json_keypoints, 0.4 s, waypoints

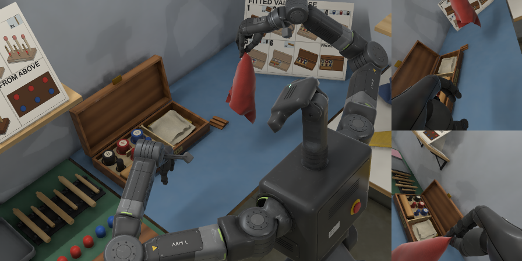R 489 -273 370, 26 18 -95, 78 54 31, 0, tips 16 42 124, 28 49 125, 6 44 124, -10 43 56, -22 42 51. L 431 157 182, 0 1 -100, -57 82 1, 40, tips 15 -19 124, 24 -74 125, 6 -74 125, -10 -40 66, -21 -39 60. Base. Camera -484 926 1496, 51 -51 -69, -73 -68 -5
{"right": {"points": [457.9, -294.4, 483.4, 481.1, -278.5, 366.4, 496.7, -267.6, 372.6], "thumb": [15.8, 42.4, 124.4], "index": [27.6, 49.4, 125.5], "middle": [6.4, 44.3, 124.4], "ring": [-10.0, 42.8, 55.9], "little": [-21.6, 41.7, 50.9]}, "left": {"points": [431.1, 155.7, 302.3, 414.0, 181.4, 182.5, 448.4, 131.9, 182.1], "thumb": [14.7, -18.8, 124.4], "index": [23.7, -74.0, 125.4], "middle": [6.1, -74.4, 125.2], "ring": [-9.6, -40.1, 66.4], "little": [-21.4, -39.1, 59.7]}, "base": [0.0, 0.0, 0.000]}

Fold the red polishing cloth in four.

{"right": {"points": [457.8, -294.7, 483.7, 481.1, -278.7, 366.7, 496.7, -267.8, 372.9], "thumb": [18.5, 70.6, 110.4], "index": [19.0, 35.5, 119.2], "middle": [4.1, 34.0, 117.7], "ring": [-10.0, 42.9, 55.7], "little": [-20.9, 41.5, 51.1]}, "left": {"points": [431.1, 155.8, 302.2, 413.8, 181.6, 182.4, 448.5, 131.6, 182.0], "thumb": [14.7, -18.9, 124.4], "index": [24.3, -73.8, 125.5], "middle": [6.1, -74.3, 125.5], "ring": [-9.6, -40.4, 66.2], "little": [-21.3, -39.1, 59.8]}, "base": [-0.1, 0.0, 0.000]}
